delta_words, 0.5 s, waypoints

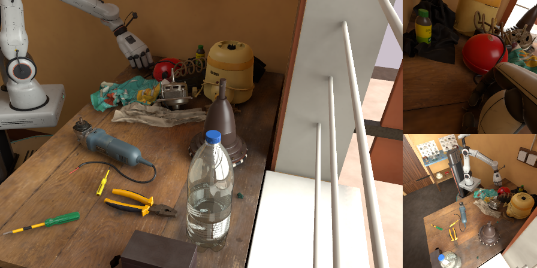R -240 754 1648, 22 96 18, 65 0 -76, 5, tips 24 47 154, 26 86 156, 9 62 105, -14 57 94, -30 55 84. Base. Camera 1511, 2 56 83, 100 -3 0

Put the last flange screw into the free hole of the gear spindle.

R right 0 close 5t500504500i499495500m500500500r500501499l500501499 B500500500
